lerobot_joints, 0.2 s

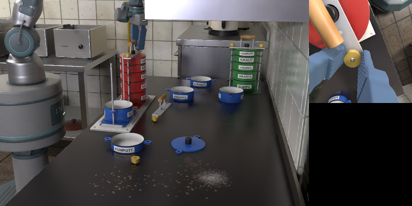R joints -15 16 108 4 59 -29, 486 135 239, -5 5 -100, -67 74 7, 24. Torso joints 19. Base. Camera 771 -1426 505, -12 94 -32, 99 13 0
{"j1.pos": -14.7, "j2.pos": 15.6, "j3.pos": 107.7, "j4.pos": 4.1, "j5.pos": 58.8, "j6.pos": -29.4, "grip.pos": 27, "t1.pos": 18.6, "forward.pos": 0.0, "left.pos": 0.0, "turn_left.pos": 0.0}

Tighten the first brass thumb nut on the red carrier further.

{"j1.pos": -14.9, "j2.pos": 15.5, "j3.pos": 107.8, "j4.pos": 2.7, "j5.pos": 60.0, "j6.pos": -57.0, "grip.pos": 44, "t1.pos": 18.6, "forward.pos": 0.0, "left.pos": 0.2, "turn_left.pos": 0.0}
